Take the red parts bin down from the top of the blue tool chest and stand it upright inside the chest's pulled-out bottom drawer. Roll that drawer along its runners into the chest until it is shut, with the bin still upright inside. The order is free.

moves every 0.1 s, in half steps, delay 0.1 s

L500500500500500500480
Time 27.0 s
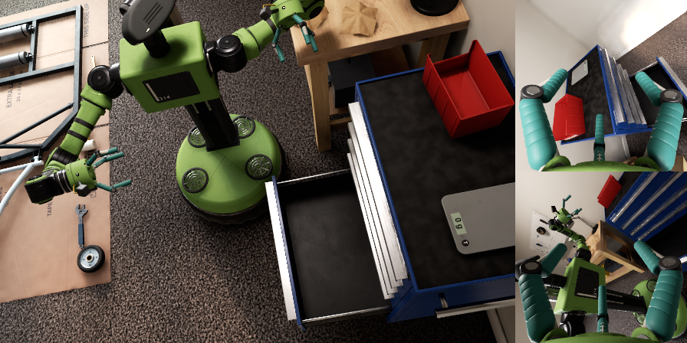C565 R364765381592516537528539412102e289806403 L490750446529537412406526480102e494789526

L511504501500498506500
L528510501501494516500
L550516501501488526500
L565522501501484531500
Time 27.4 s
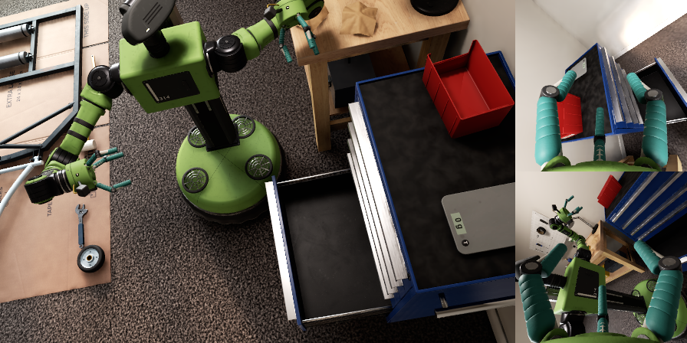C565 R364765381592516537528539412102e289806403 L494752446529540413404518477082e493790527

L575526500500480535500
L579526501498478537500
L583528503498478537500
L588530505498478537500
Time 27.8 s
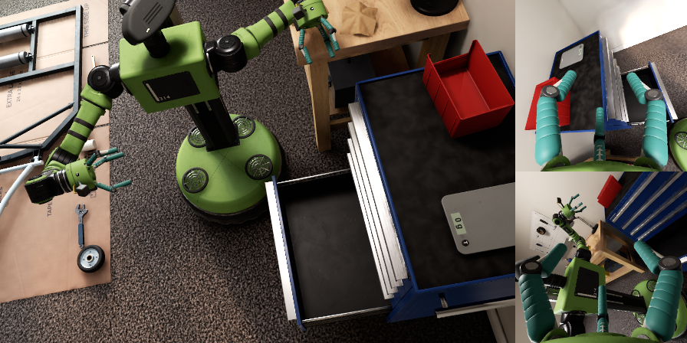C565 R364765381592516537528539412102e289806403 L509756446530546416407495464082e491791529

L593532505497476535500
L599532505495474534500e501504499
L603534507491474532500e503506497
L606534507488474532500e505508493
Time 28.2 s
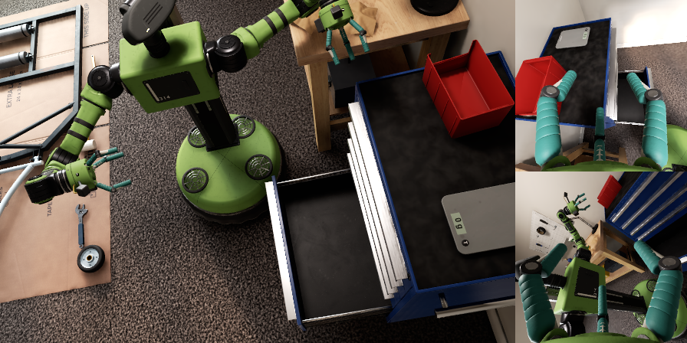C565 R364765381592516537528539412102e289806403 L527763447531551419417473451082e492791529

L611536510487474530500e506506492
L611536513487474530500
L608536513487474530500
L604536514488476532500
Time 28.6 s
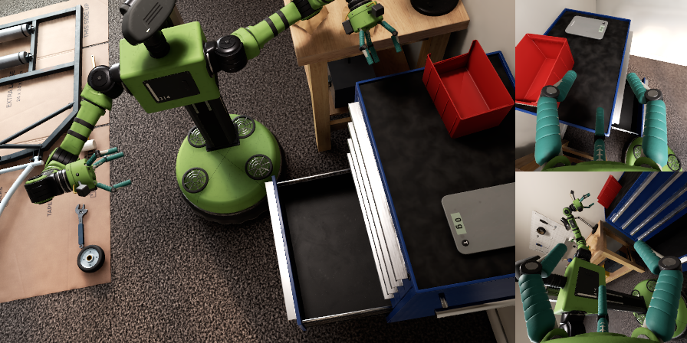C565 R364765381592516537528539412102e289806403 L548770449533551420433453442082e493791527

L601534517488476532500
L598532519487476533500
L594528521488476532500
L588526520488476532500e524488449
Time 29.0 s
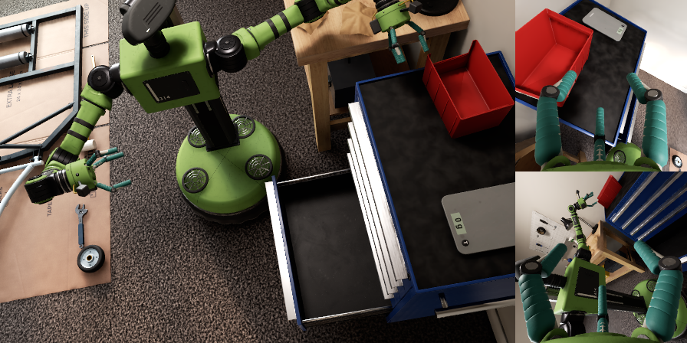C565 R364765381592516537528539412102e289806403 L567776453534552421455436438082e497789520

L574522519492478526500e522486450
L556518514492482521500e519492456
L535512509495490512500e513494467
Le508496482
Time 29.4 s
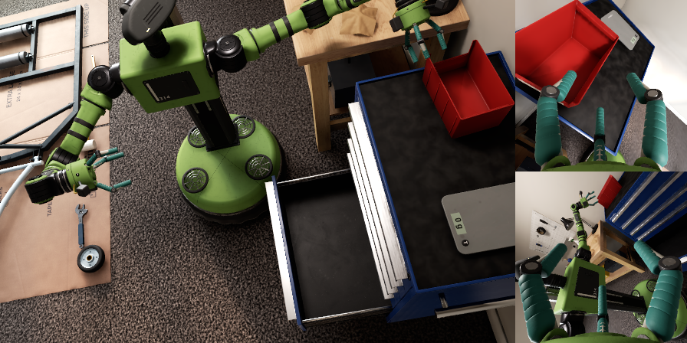C565 R364765381592516537528539412102e289806403 L578780456535553423472427438082e500787513

hold
hold
L500498500500498500500
hold
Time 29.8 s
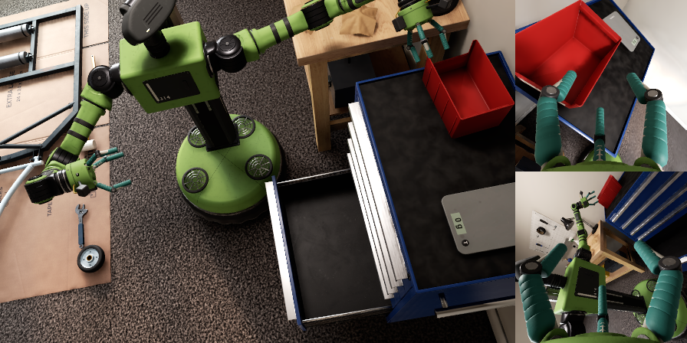C565 R364765381592516537528539412102e289806403 L579780456535553423473427438082e501787511

L501504499
L503514489
L507528478
L512544465
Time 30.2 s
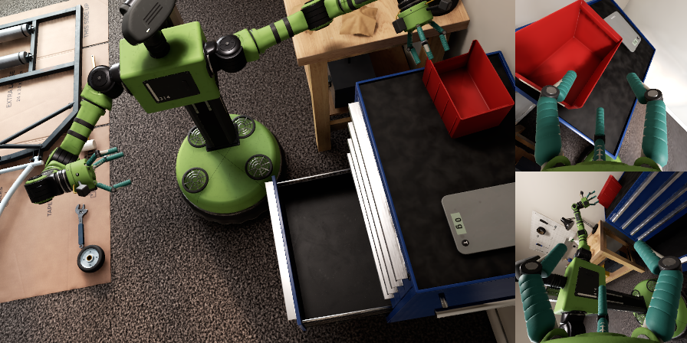C565 R364765381592516537528539412102e289806403 L579782455535553423473427437082e501788511

L513552461
L513550464
L511542471
L508534476
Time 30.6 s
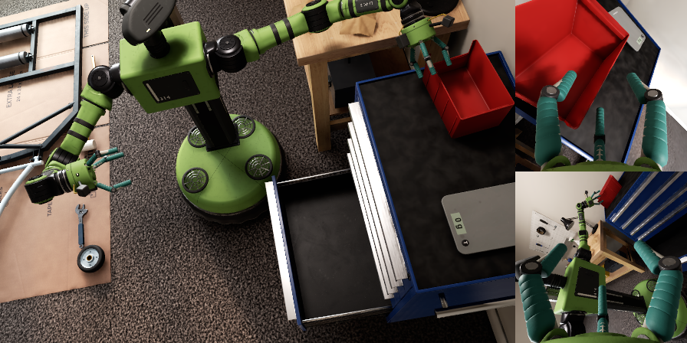C565 R364765381592517537528539412102e289806403 L582791448535553423474427438082e501790511

L507526483
L505514490
hold
hold
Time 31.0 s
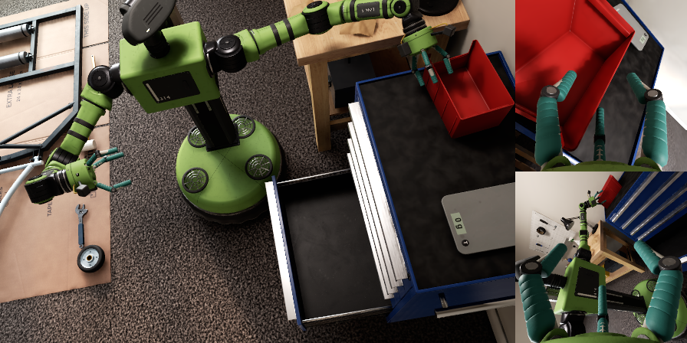C565 R364765381592516537528539412102e289806403 L583795445535553423473426438082e501790510

hold
L499500499500500500460
L499500499500500500460
L500500500500500500460
L500500503500500500460
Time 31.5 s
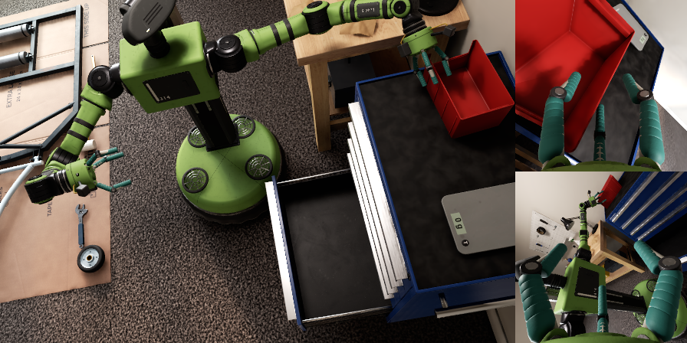C565 R364765381592516537528539412102e289806403 L583795445535553423473426438059e501790510

L501500501500500500460
L500500500500500500471
hold
L500502503501498501500
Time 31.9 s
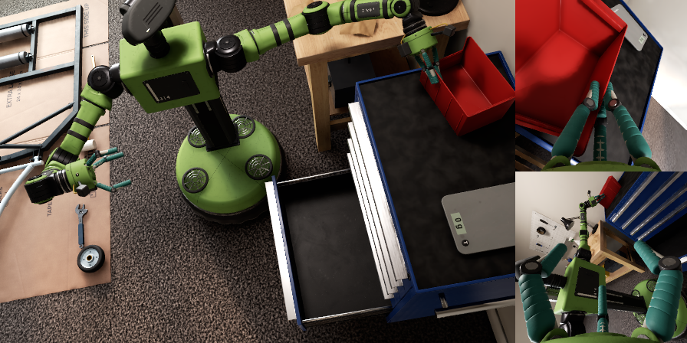C565 R364765381592516537528539412102e289806403 L583795445535553422473426438008e501790510

L501502504
hold
hold
L497484503
L490464501501498501500
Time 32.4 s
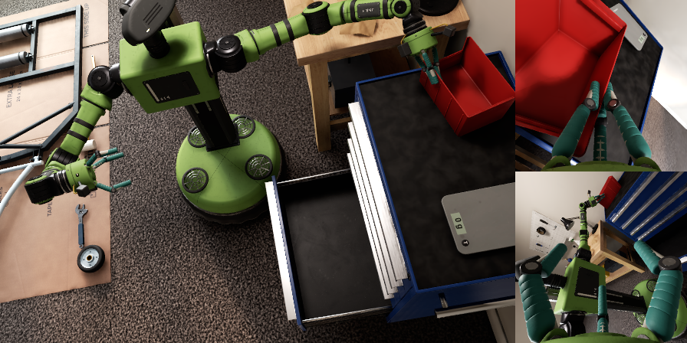C565 R364765381592516537528539412102e289806403 L583794445534553422473426438008e501790510

L469442496501500501500
L442432490501502499500
L412434483499506496500
L388448474497512497500e479512554
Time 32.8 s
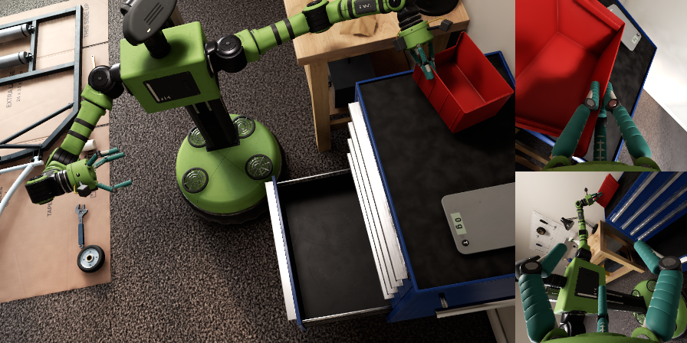C565 R365765381591517537528539412102e289806403 L576785443533555423474427437007e501789510

L377470471497514497500e477520555
L373484469499516499500
L371494468499516499500
L372496465497516500500
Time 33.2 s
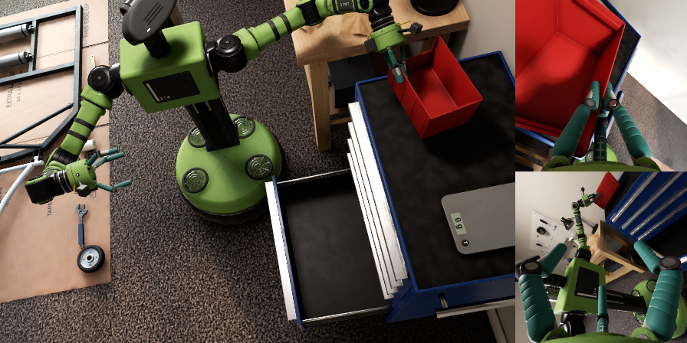C565 R365765381591517537528539412102e289806403 L550780437527554420468427440007e496791523

L372498462497518500500
L373498461497520500500e490508519
L376498455499522499500e500508506
L377496450499524499500e506504495
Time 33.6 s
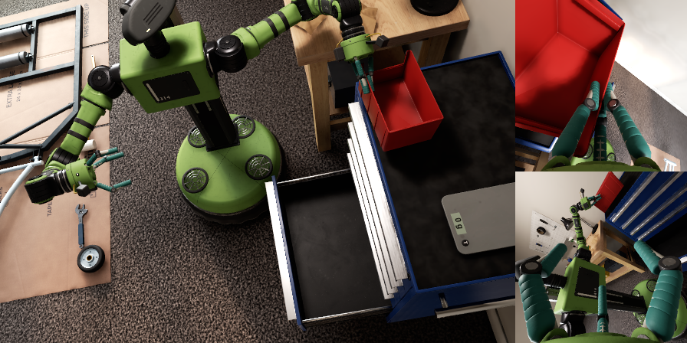C565 R364765381592517537528539412102e289806403 L530780431519554418463427443007e493792527

L378496443499528499500e512500484
L380496441497532500500e518496473
L383496436497534500500e523498460
L387498432497536500500
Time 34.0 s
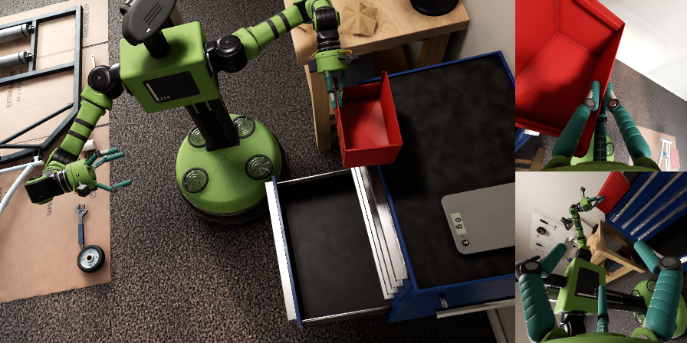C565 R364765381592516537528539413102e289806403 L507780421504554416453426451007e495792524

L392508428499538499500
L396520429499540499500
L404544435499538499500
L416568446497534500500
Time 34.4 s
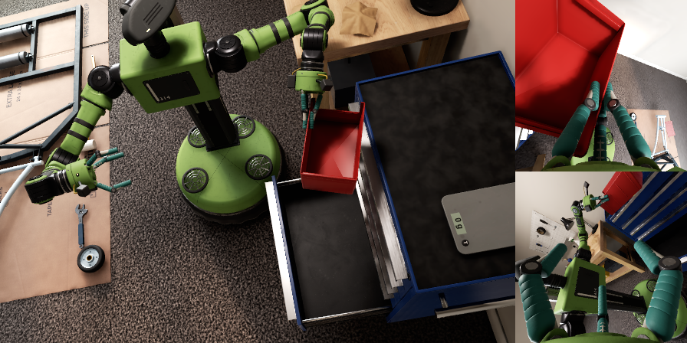C565 R364765381592516537528539412102e289806403 L485784405480554418442426466007e501790512

L433594461497526500500
L449608473497520500500
L465618485499516499500e498506510
L478624493500512497500e498508513
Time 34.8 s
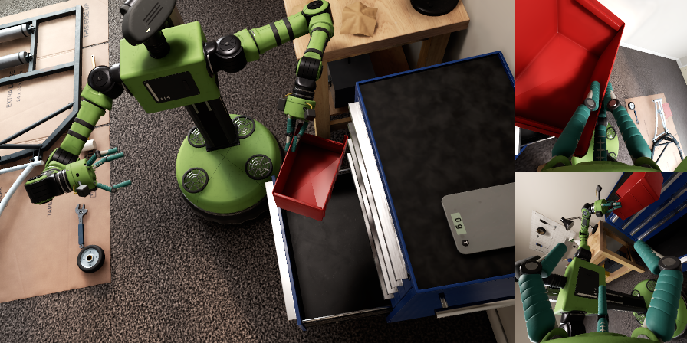C565 R364765381592517537528539412102e289806403 L474804399467553422438425476007e501791511

L487626498500508497500e498506510
L494628497e501502501
L497626494e505502488
L501626489e510502475
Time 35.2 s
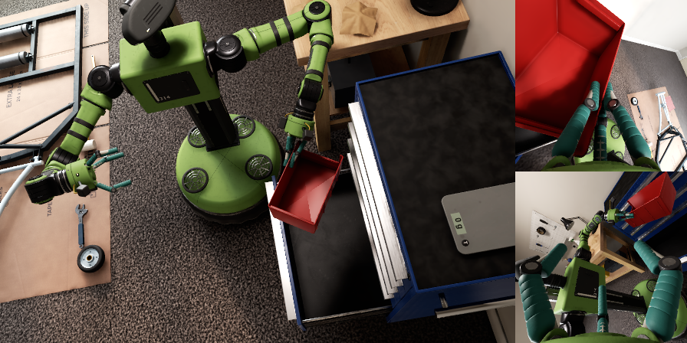C565 R364765381592517537528539412102e289806403 L471827397464553423437426478007e501791511

L504626486499496499500e513504461
L505628482499494499500e513508448
L508626479500492497500e515514436
L508620476500492497500
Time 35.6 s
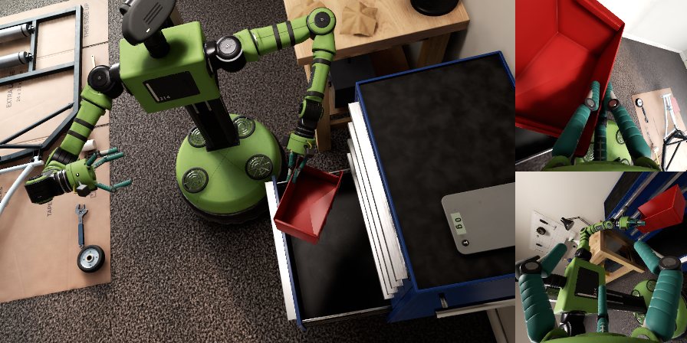C565 R364765381592517537528539412102e289806403 L471852394466553422437426477007e504793501

L510596481499494499500
L506570486499494499500
L509552489
L506546489500494497500
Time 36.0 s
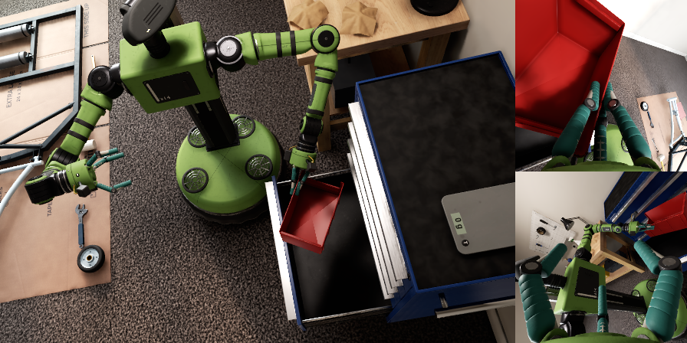C565 R364765381592517537528539412102e289806403 L472867390469553421438425475007e505797491

L508550488500494497500
L508572482499490499500
L508598474497488497500
L509618468499486499500
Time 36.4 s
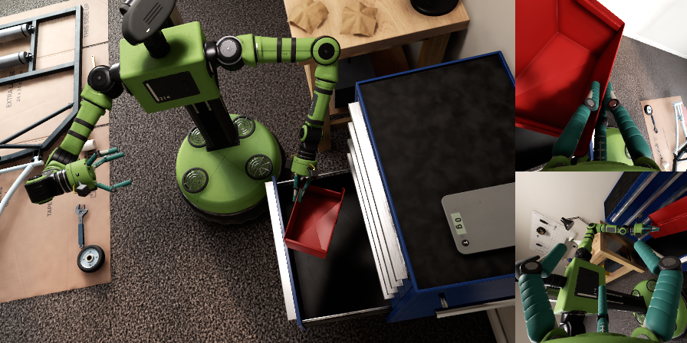C565 R364765381592517537528539412102e289806403 L473880387474553419440426471007e505802481

L512622462500486497500e475566409
L512622462500486497500e465572413
L512618462499486499500e456578418
L512612465499484499500
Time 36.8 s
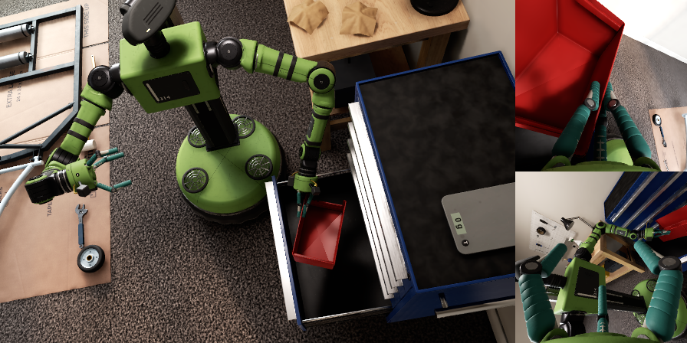C565 R364765381592517537528539412102e289806403 L475901380480553418442426466007e501812468

L510602467500484497500
L510578472500488497500
L507556481499492499500
L506528489499494499500
